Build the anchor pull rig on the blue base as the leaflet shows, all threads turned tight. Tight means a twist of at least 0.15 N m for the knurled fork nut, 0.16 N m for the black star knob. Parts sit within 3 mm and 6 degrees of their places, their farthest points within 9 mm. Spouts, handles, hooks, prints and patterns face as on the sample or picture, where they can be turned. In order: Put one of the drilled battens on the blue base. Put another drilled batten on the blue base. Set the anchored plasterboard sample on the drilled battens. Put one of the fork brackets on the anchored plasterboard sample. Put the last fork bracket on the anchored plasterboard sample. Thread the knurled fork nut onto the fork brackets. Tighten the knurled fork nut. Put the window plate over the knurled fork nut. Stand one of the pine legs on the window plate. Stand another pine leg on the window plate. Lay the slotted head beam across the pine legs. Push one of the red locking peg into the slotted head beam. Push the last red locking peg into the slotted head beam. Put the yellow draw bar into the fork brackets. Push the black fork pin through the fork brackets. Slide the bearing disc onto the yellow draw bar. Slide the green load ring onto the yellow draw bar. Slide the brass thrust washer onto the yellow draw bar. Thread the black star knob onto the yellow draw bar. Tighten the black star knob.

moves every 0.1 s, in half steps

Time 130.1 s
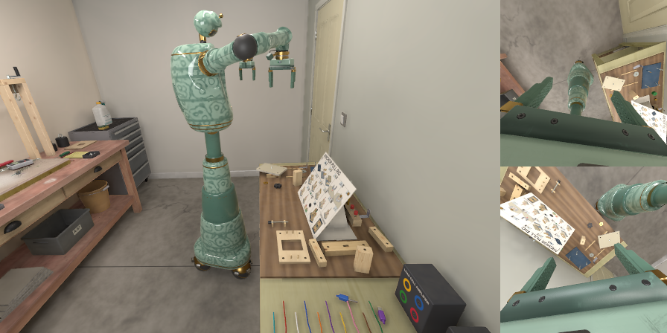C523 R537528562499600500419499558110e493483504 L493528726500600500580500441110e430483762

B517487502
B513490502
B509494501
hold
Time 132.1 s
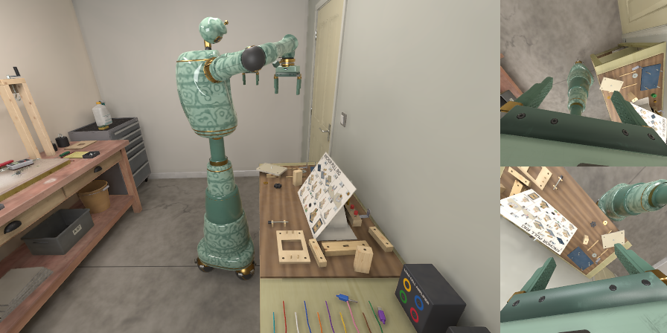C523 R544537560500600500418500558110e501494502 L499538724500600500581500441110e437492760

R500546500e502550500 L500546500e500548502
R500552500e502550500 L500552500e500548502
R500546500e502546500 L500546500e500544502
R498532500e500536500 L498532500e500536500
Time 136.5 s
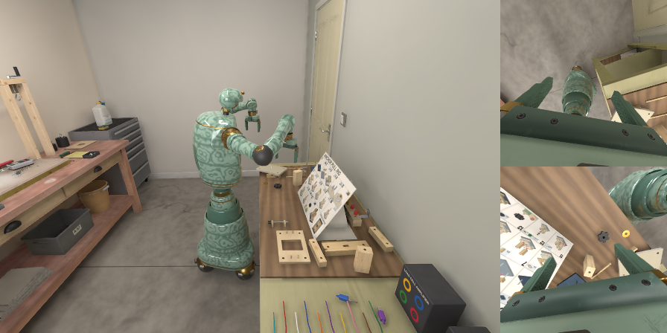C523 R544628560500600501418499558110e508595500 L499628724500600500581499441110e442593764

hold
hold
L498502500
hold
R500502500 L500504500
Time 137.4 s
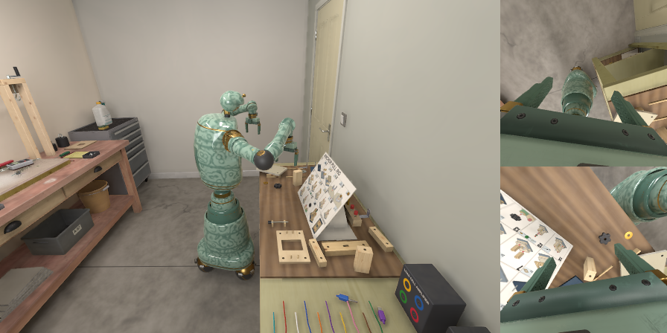C523 R544634560499600500419499558110e509602501 L500634724500600500581500441110e443600765

R500550500e506550499 L500550500e507552503
R500542498e504546499 L500542500e503546504
R498534500e504538499 L498534500e503540504
R498534500e504534499 L498532498e503538504
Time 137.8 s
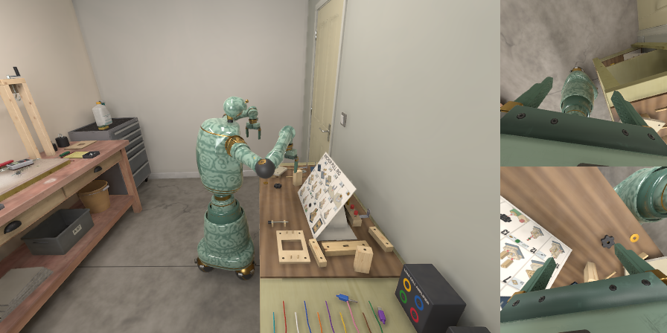C523 R544644560499600500419499558110e510613500 L500644724499600500581500441110e444610765

R498532500e504536499 L498532498500500498500e503538504
R498522498e508538501 L498524500e505540503
Re506524501 L498508500e506524501
hold
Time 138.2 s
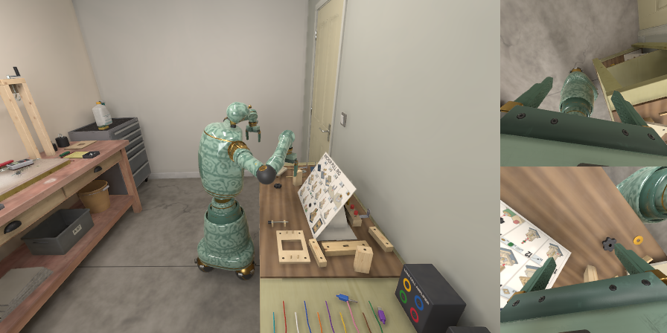C523 R544649560499600500419499558110e512620500 L499650724500600500581500441110e445618766

hold
R498502500 L498502498
hold
E500497
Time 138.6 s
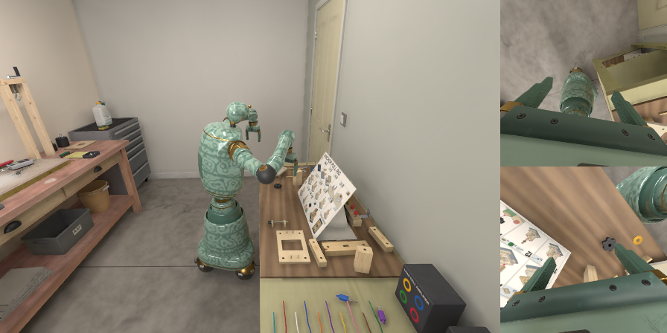C523 R544649560499600500419499558110e512620500 L499649724500600500581500441110e445617766

E501479
E502448
E503416
E504395
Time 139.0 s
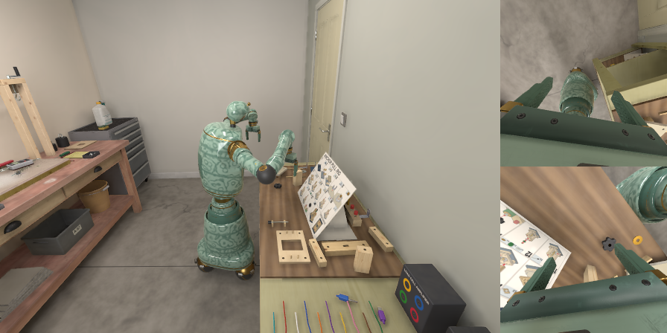C523 R544649560499600500419499558110e512620500 L499649724500600500581500441110e445617766

E504392
E503408
E502440
hold
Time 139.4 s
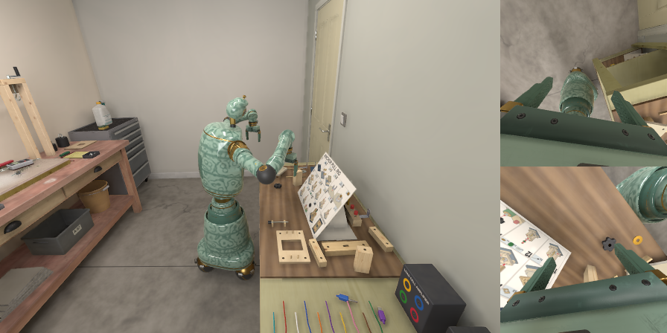C523 R544649560499600500419499558110e512620500 L499649724500600500581500441110e445617766

hold
hold
hold
hold
hold
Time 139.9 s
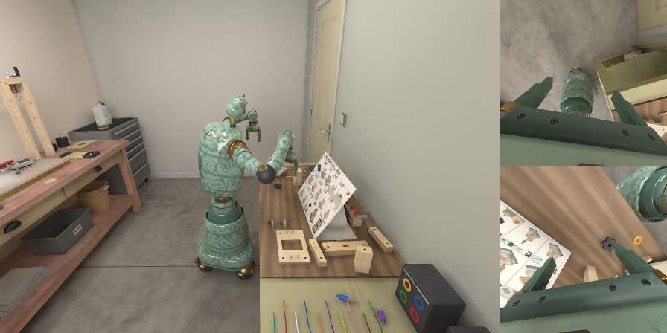C523 R544649560499600500419499558110e512620500 L499649724500600500581500441110e445617766

R501498480498496498460
R504498453496492499460
R508496424494490499460
R510496401490486500500
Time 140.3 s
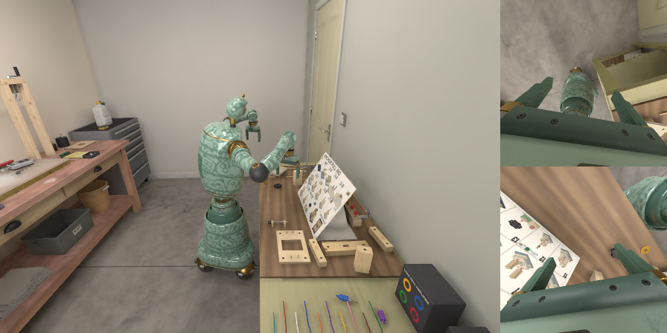C523 R545649547500600496415502553110e503615497 L499649724500600499581500441110e445617766

R512496387488482500500
R515496378488482500500
R514496374488482498460
R514498374486480500473e447468498
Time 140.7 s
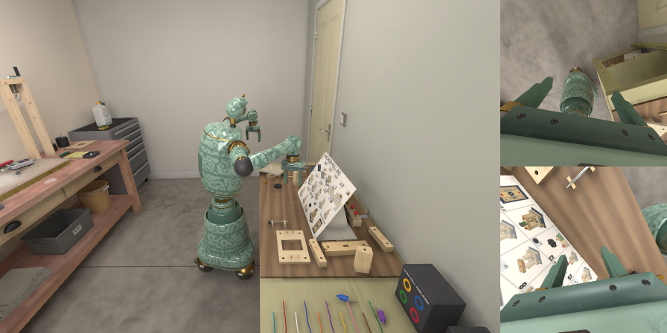C523 R548648524501599489409505541062e486605494 L499649724500600499581500441110e445617766

R514498374484480501500e464478502
R516500374486482500500
R516500374486482500500
R516502374484482503500
